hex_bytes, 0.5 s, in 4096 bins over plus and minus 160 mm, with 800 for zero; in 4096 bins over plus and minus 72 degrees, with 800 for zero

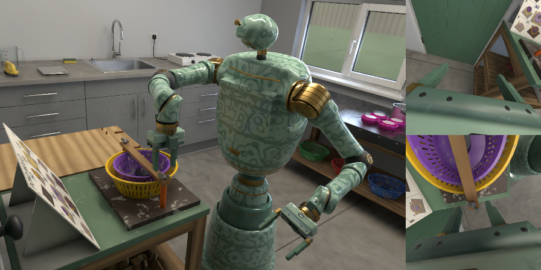R -79 496 878, -1 100 -3, 79 2 61, 54. L 280 644 729, -76 48 -43, -55 -13 82, 110. Base. Camera 677, 4 40 92, 100 -9 0

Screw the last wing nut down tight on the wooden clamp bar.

ACB9724E89047408022F3800800800800800800000800800800
